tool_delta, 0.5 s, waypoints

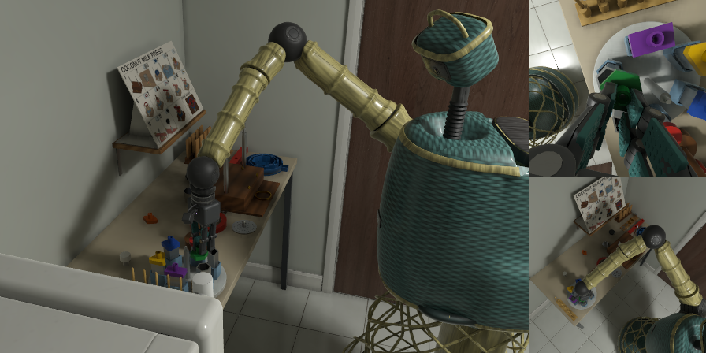R -155 844 1198, -2 100 0, -69 -1 72, 15. Camera 1005, 1 46 89, 100 -2 0

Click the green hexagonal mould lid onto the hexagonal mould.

R499486520501500499493
